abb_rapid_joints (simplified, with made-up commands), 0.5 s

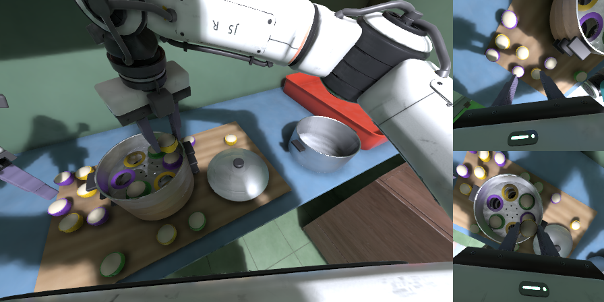R joints 101 -3 -78 85 -89 94 -132, 413 123 223, 16 13 -98, 66 -76 0, 47. L joints 116 88 -106 114 96 -101 4, 344 441 146, -4 1 -100, -37 -93 1, 62. Torso joints 384. Base. Head -4 50. Camera 147 -5 489, 64 -5 -77, -7 -100 0
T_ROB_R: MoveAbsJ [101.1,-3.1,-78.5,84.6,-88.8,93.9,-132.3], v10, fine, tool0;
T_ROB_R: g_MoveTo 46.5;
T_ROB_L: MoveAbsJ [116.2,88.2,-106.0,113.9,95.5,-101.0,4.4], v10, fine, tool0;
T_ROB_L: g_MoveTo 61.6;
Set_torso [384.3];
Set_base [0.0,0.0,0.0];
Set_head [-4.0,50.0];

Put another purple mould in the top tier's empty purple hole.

T_ROB_R: MoveAbsJ [100.8,-5.7,-77.6,90.9,-87.7,92.9,-132.2], v150, fine, tool0;
T_ROB_R: g_MoveTo 40.6;
T_ROB_L: MoveAbsJ [110.0,93.0,-109.3,109.3,89.5,-91.4,-13.1], v150, fine, tool0;
Set_base [0.0,0.1,0.0];
